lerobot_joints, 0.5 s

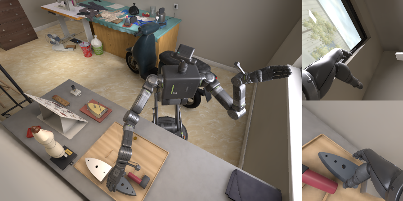R joints 62 33 -22 54 18 -75 32, 666 -479 59, 0 0 -100, 81 -59 0, 96, tips 15 -9 124, 21 102 125, 4 104 125, -13 106 122, -28 104 102. L joints 70 31 0 131 -3 -64 90, 412 310 663, 84 -32 44, 0 -81 -59, 96, tips 15 12 123, 21 -106 124, 4 -106 125, -13 -107 122, -28 -104 102. Torso joints 245. Base. Camera 928 -338 1088, -67 8 -74, 9 100 3
{"right_j1.pos": 62.0, "right_j2.pos": 33.3, "right_j3.pos": -22.1, "right_j4.pos": 54.4, "right_j5.pos": 18.4, "right_j6.pos": -74.7, "right_j7.pos": 32.4, "right_grip.pos": 100, "right_thumb_x.pos": 15.1, "right_thumb_y.pos": -8.8, "right_thumb_z.pos": 123.8, "right_index_x.pos": 20.8, "right_index_y.pos": 102.0, "right_index_z.pos": 125.1, "right_middle_x.pos": 4.0, "right_middle_y.pos": 103.8, "right_middle_z.pos": 125.4, "right_ring_x.pos": -12.5, "right_ring_y.pos": 105.7, "right_ring_z.pos": 121.5, "right_little_x.pos": -28.1, "right_little_y.pos": 104.0, "right_little_z.pos": 102.4, "left_j1.pos": 70.2, "left_j2.pos": 31.2, "left_j3.pos": -0.4, "left_j4.pos": 131.4, "left_j5.pos": -2.7, "left_j6.pos": -64.3, "left_j7.pos": 90.4, "left_grip.pos": 100, "left_thumb_x.pos": 15.0, "left_thumb_y.pos": 12.0, "left_thumb_z.pos": 123.1, "left_index_x.pos": 21.1, "left_index_y.pos": -105.7, "left_index_z.pos": 124.2, "left_middle_x.pos": 4.0, "left_middle_y.pos": -106.2, "left_middle_z.pos": 125.3, "left_ring_x.pos": -12.6, "left_ring_y.pos": -106.9, "left_ring_z.pos": 121.5, "left_little_x.pos": -28.1, "left_little_y.pos": -104.4, "left_little_z.pos": 102.2, "t1.pos": 244.7, "forward.pos": 0.0, "left.pos": 0.0, "turn_left.pos": 0.0}

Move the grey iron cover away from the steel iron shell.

{"right_j1.pos": 60.7, "right_j2.pos": 32.9, "right_j3.pos": -21.9, "right_j4.pos": 52.8, "right_j5.pos": 18.3, "right_j6.pos": -72.0, "right_j7.pos": 32.5, "right_grip.pos": 100, "right_thumb_x.pos": 15.2, "right_thumb_y.pos": -11.6, "right_thumb_z.pos": 123.6, "right_index_x.pos": 20.9, "right_index_y.pos": 104.7, "right_index_z.pos": 124.3, "right_middle_x.pos": 4.0, "right_middle_y.pos": 105.7, "right_middle_z.pos": 125.4, "right_ring_x.pos": -12.6, "right_ring_y.pos": 106.3, "right_ring_z.pos": 121.7, "right_little_x.pos": -28.0, "right_little_y.pos": 104.0, "right_little_z.pos": 102.8, "left_j1.pos": 70.2, "left_j2.pos": 31.2, "left_j3.pos": -0.4, "left_j4.pos": 131.4, "left_j5.pos": -2.7, "left_j6.pos": -64.3, "left_j7.pos": 90.4, "left_grip.pos": 100, "left_thumb_x.pos": 15.0, "left_thumb_y.pos": 11.9, "left_thumb_z.pos": 123.1, "left_index_x.pos": 21.1, "left_index_y.pos": -105.6, "left_index_z.pos": 124.2, "left_middle_x.pos": 4.0, "left_middle_y.pos": -106.2, "left_middle_z.pos": 125.3, "left_ring_x.pos": -12.6, "left_ring_y.pos": -106.9, "left_ring_z.pos": 121.5, "left_little_x.pos": -28.1, "left_little_y.pos": -104.4, "left_little_z.pos": 102.2, "t1.pos": 244.6, "forward.pos": 0.0, "left.pos": 0.0, "turn_left.pos": 0.0}
